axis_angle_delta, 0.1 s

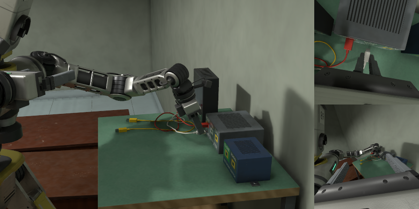R 301 -209 1230, 23 97 -7, 97 -23 8, 110. L 584 260 916, 35 13 -93, 34 -94 0, 15. Base. Camera 701 -957 1462, -20 92 -35, 98 20 -2

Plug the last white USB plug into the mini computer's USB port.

right position: 0.0 0.0 0.0
left position: 0.9 0.3 0.0; rotation: 0.37 -0.91 0.18 0.1; gripper: 0.0
base: 0.0 0.0 0.0
